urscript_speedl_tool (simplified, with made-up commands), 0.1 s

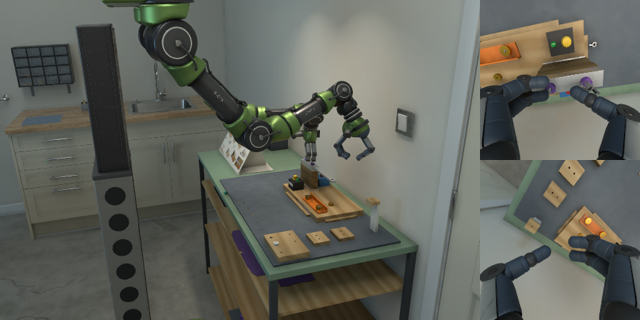R 379 501 1372, -4 100 3, -87 -5 49, 24, tips 0 -21 129, 12 20 130, -12 20 131. L 281 616 1698, 0 100 0, -1 0 100, 28, tips 0 23 129, 12 -23 130, -12 -23 130. Base. Camera 778, -1 34 94, 100 3 0

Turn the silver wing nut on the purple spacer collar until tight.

right: speedl(in_tool([0.000, 0.000, 0.000, 0.00, 0.00, 0.00]), a=5)
right: rq_move(207)
right: set_thumb([0.000, 0.000, 0.000])
right: set_index([0.000, 0.000, 0.000])
right: set_middle([0.000, 0.000, 0.000])
left: speedl(in_tool([0.030, 0.012, -0.001, 0.00, 0.00, 0.00]), a=5)
left: rq_move(199)
left: set_thumb([0.000, 0.000, 0.000])
left: set_index([0.000, 0.000, 0.000])
left: set_middle([0.000, 0.000, 0.000])
set_base([0.000, 0.000, 0.00])
